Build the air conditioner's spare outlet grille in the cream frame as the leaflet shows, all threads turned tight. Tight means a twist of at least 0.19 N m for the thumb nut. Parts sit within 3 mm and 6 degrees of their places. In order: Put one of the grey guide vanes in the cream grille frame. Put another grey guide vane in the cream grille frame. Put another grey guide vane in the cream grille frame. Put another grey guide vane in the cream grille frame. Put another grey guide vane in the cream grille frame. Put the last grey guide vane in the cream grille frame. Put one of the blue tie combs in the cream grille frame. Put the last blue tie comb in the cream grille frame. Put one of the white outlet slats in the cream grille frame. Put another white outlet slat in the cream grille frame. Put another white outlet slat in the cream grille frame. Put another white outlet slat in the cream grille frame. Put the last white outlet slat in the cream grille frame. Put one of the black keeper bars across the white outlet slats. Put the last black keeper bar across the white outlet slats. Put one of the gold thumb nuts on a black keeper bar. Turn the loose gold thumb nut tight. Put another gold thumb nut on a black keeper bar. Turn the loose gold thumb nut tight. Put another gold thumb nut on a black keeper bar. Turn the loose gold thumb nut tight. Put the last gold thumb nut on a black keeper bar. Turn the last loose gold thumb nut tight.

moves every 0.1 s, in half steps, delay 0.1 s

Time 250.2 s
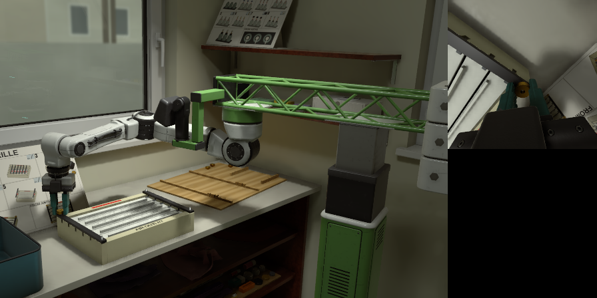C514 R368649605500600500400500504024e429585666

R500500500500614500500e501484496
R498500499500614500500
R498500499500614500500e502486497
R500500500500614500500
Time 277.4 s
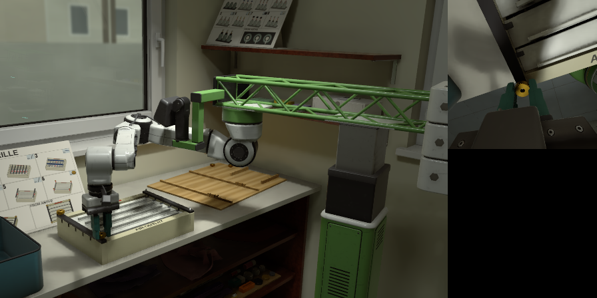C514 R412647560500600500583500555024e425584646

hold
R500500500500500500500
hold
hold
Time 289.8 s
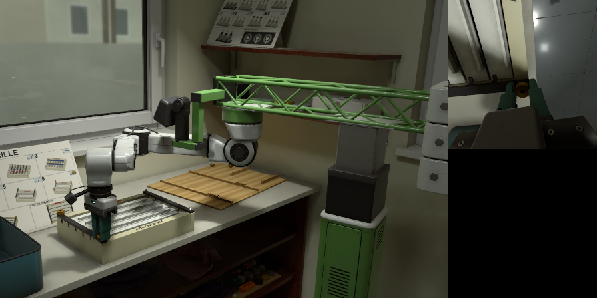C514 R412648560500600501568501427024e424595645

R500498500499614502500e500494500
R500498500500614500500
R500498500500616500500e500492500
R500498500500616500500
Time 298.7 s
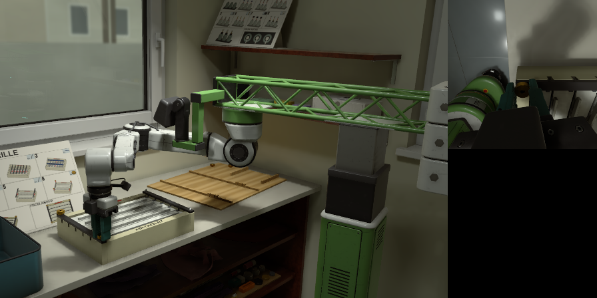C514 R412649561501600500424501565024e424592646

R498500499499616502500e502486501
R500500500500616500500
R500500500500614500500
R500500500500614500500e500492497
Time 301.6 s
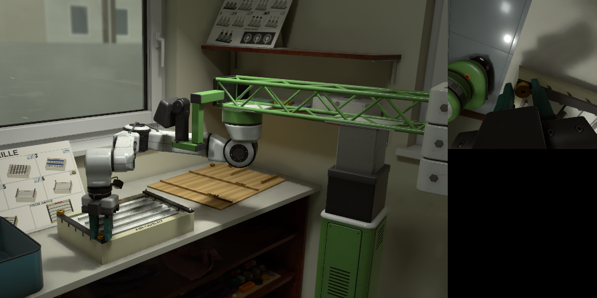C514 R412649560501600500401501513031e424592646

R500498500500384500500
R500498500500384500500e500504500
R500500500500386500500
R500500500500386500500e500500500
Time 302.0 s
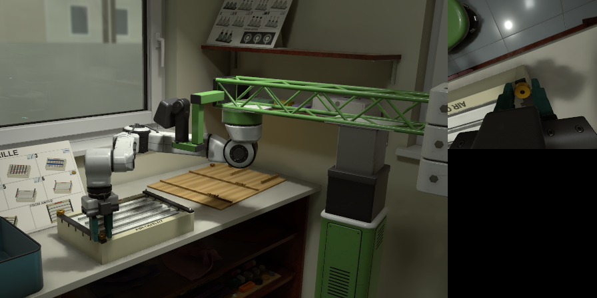C514 R412649560501600500424501435031e424593645

R500500500500386500500
R499498502500384500500
R502500501500384500500e500504500
R500500500500386500500
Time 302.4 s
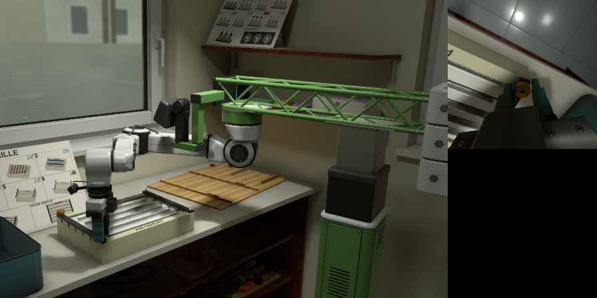C514 R412649561500600501498501400031e424595645

R500500500500386500500e498502499
R500498500500386500500
R500500500500384500500
R500504500500386500500e500506500
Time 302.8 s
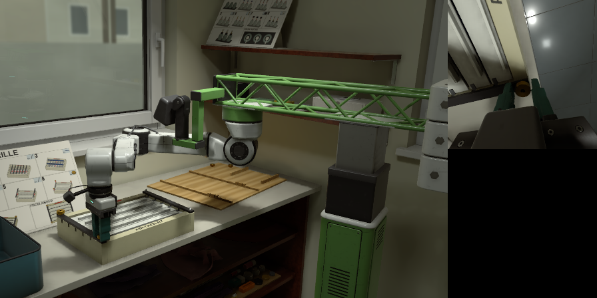C514 R412649561499600501572501431031e424595645

R500498500500414500500
R500498500500458500500
R500498500
R500498500500500500483
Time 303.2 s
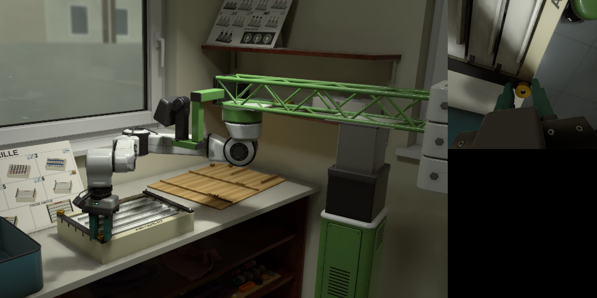C514 R412649561499600501597501474031e424596645

hold
hold
hold
hold
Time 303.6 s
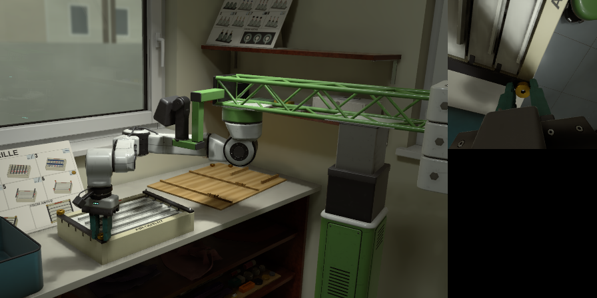C514 R412649561499600501596501474026e424596645

hold
R500500500
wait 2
R500500500500544500500
R500500500500588500500
R500500500499608502500
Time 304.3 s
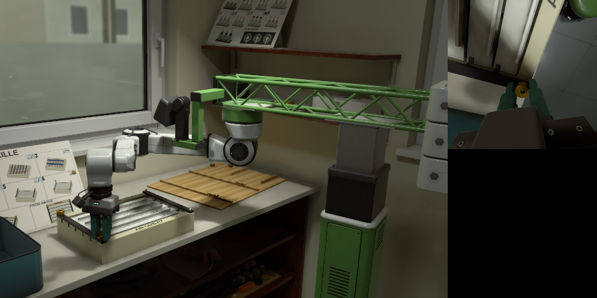C514 R412649560499600501593501463024e424596645

R500500500499608502500
R500500500500608500500
R500500500500608500500
R500500500500608500500
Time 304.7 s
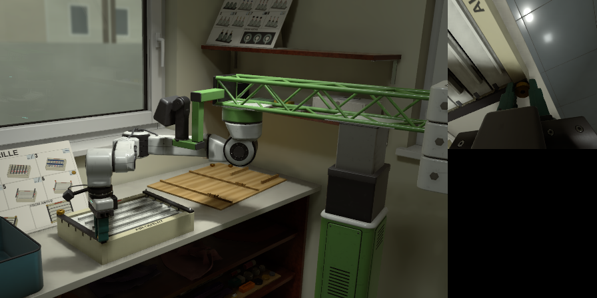C514 R412649561500600501548501413024e424598645

R500500500500608500500
R500500500500610500500
R500500500500610500500
R500500500500608500500
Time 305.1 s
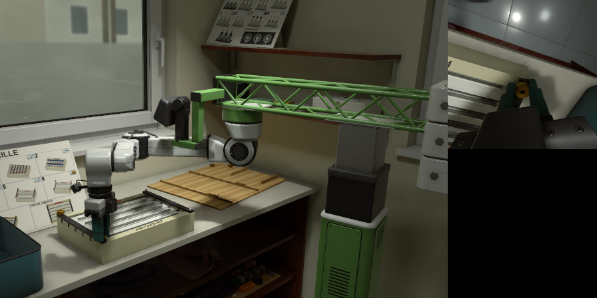C514 R412649561500600501463501407024e424600645

R500500500500608500500
R500500500500608500500
R500500500500608500500
R500500500500608500500
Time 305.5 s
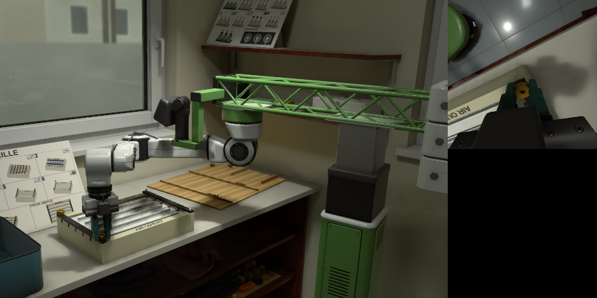C514 R412649561501600500408501461024e424601645

R500500500500610500500
R500500500500610500500
R498500499500608500500
R498500499500608500500
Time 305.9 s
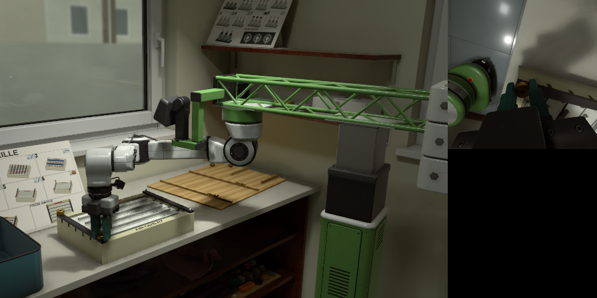C514 R412649561501600500408501538024e424604645

R498500499500608500500
R498500499500598500500
R498500499500586500500
R498500499499574502500
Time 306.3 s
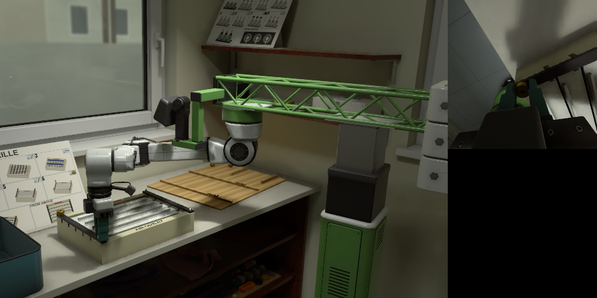C514 R412649561501600499459501591024e424606645

R498500499500562503500
R498500499500552500500
R498500499500546500500
R498500499500544500500
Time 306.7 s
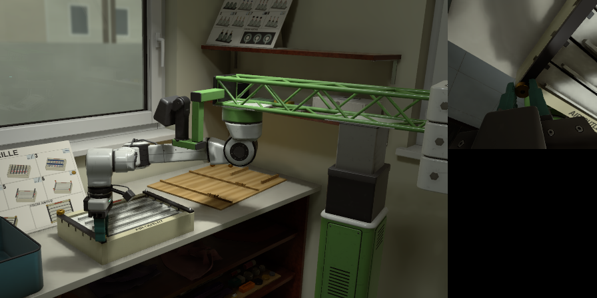C514 R412649561500600499505501600024e424608644

R498500499500544500500
R498500499500544500500
R498500499499542502500
R498500499500542503500
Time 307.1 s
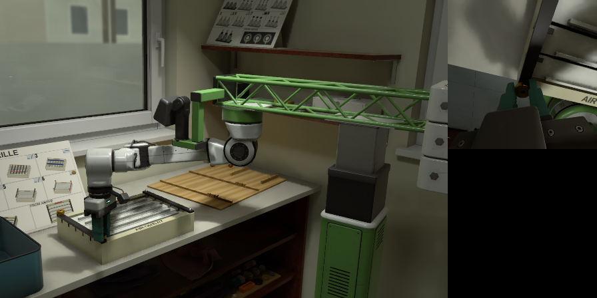C514 R412649561500600500536500593024e425609644

R500500500500542500500
R501500498500532500500
R501500498500522500500
R501500498500516500500
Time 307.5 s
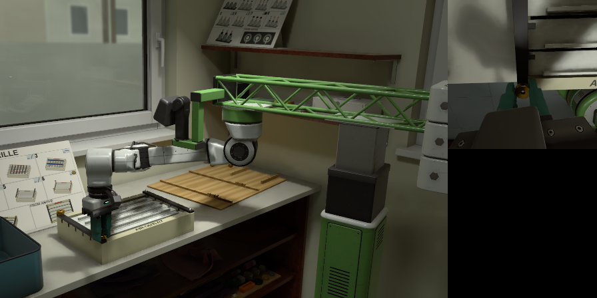C514 R412649561499600500561500580024e425610644

R501500498498514499500
R501500498500514500500
R501500498499516502500
R500500500499526502500
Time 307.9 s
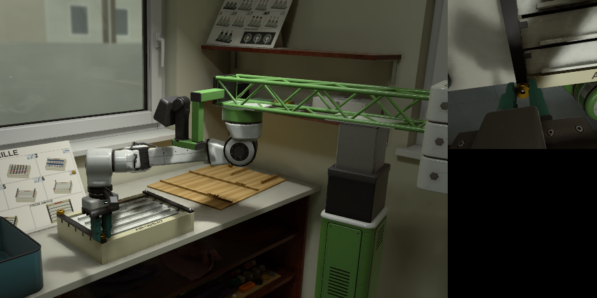C514 R412649561500600500569500572024e425610643

R498500499500536500500e492388519
R500500500500532500500e498308519
R499500502500524500500
R499498502500518500500
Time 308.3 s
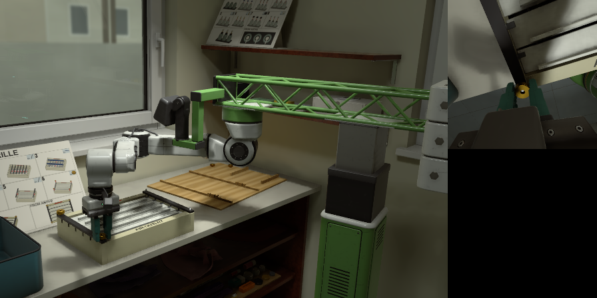C514 R412649560499600500582501558024e424592646

R500498500500516500500
R498498499500516500500
R498498499500514500500
R498498499499512502500
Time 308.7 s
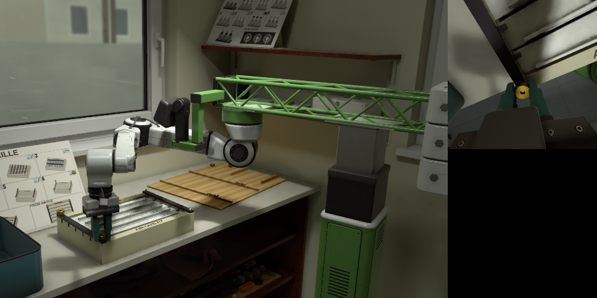C514 R412649561500600500588500548024e425587645

R500498500499510502500
R500498500499510502500
R500498500500508500500
R498498499500508500500
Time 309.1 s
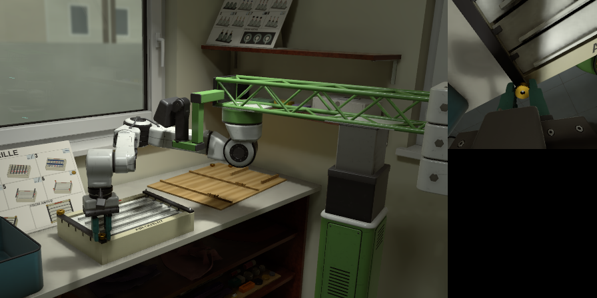C514 R412649561499600500591501541024e425587646

R498498499500508500500
hold
hold
R500498500499502502510
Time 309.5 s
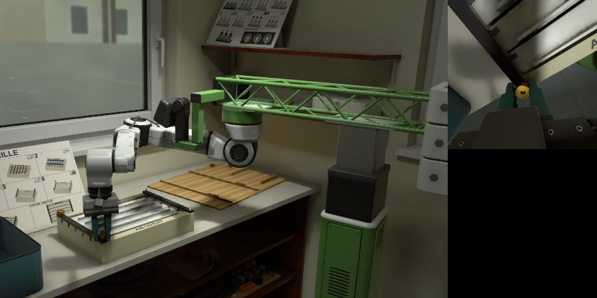C514 R412649561500600500593500537024e425587645

R500498500499502502507
hold
R500498500500500500500
R500500500500494500500
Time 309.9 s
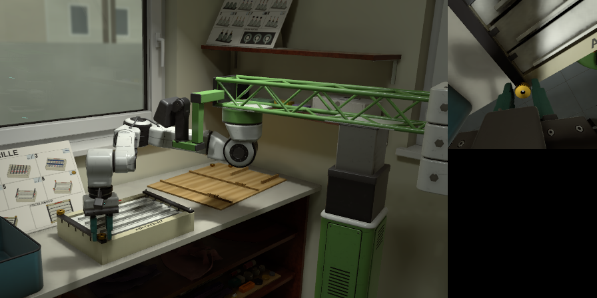C514 R412649560499600500593501536034e425587646

R500500500500460500500
R500500500500426500500e499506502
R500500500500408500500
R500500500500404500500e500502500
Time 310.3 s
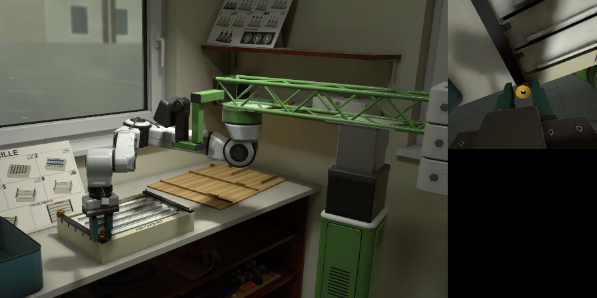C514 R412649560499600500580501560031e424588646

R502500501500404500500
R502498501500412500500
R500498500500444500500
R501500498500478500500
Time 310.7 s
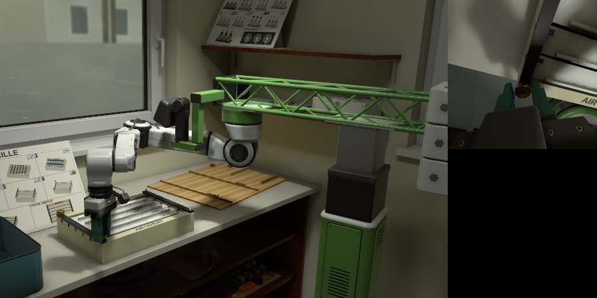C514 R412649561500600499525501597031e424589646

hold
R500500500500500500483
hold
hold
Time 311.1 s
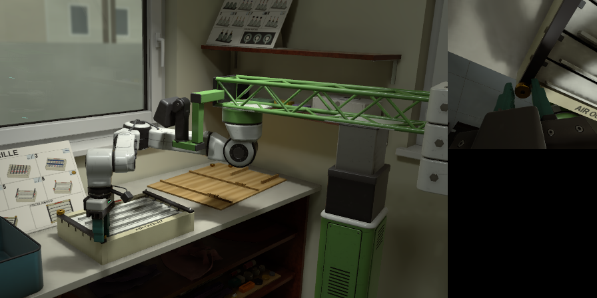C514 R412649561500600499515501599031e424590646

hold
hold
hold
R500498500500504500500
R500498500500518500500
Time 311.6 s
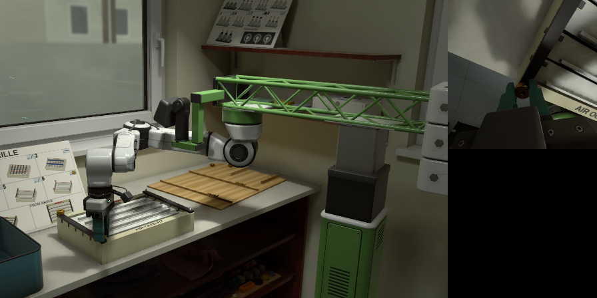C514 R412649561500600499515501599024e424590646

R500498500500534500500
R500498500500542500500e500492500
R501498498500544500500
R501498498500544500500
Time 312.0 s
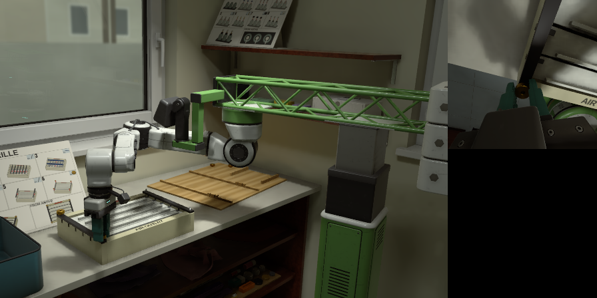C514 R412649561500600499534501594024e424589646

R501500498500544500500
R500500500500544500500e501490498
R500500500500542500500
R500500500500532500500
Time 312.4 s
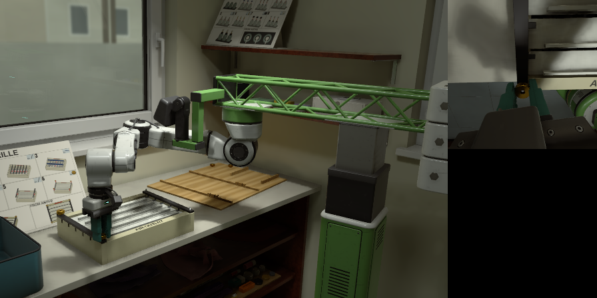C514 R412649561500600500561500579024e424588646

R500498500500522500500
R500498500499516502500
R500498500499514502500
R500500500500514500500
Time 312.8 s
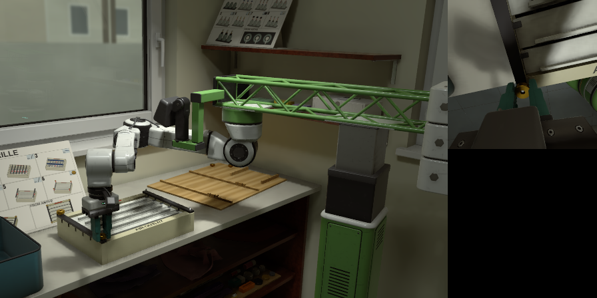C514 R412649561499600500575501566024e424588646

R500500500500514500500
R500500500500516500500
R498500499500516500500
hold
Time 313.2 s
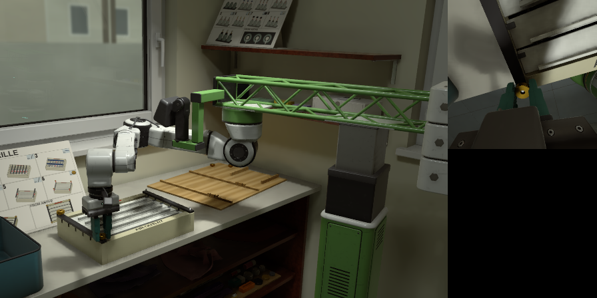C514 R412649561499600500581501559024e424588646

hold
R500500500500500500500
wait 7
R500500500500500500510
R500500500500500500508
hold
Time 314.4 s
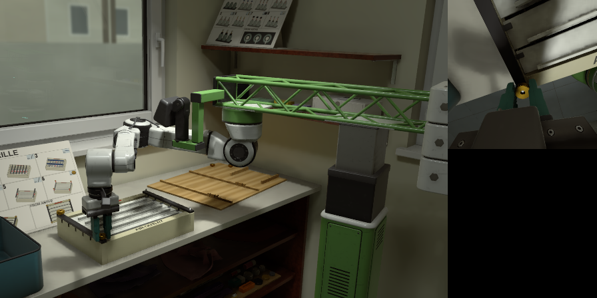C514 R412649561500600500583500556024e424588646

hold
hold
R500498500499482502500
R501498498499452502500
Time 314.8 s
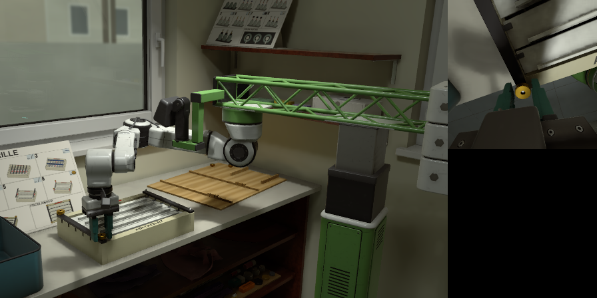C514 R412649561500600500582500557032e424588646

R501498498500432500500
R501500498500426500500e500502500
R500500500500424500500
R500500500500424500500
